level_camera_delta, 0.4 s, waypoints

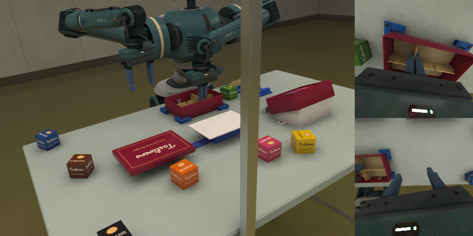R -139 305 941, 0 100 0, -74 0 -67, 66. L 61 434 1082, -1 100 0, -85 0 -52, 2. Base. Camera 469, -3 42 91, 100 8 0

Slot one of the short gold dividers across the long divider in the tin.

R500500500 L500500500500501500511 B499500500
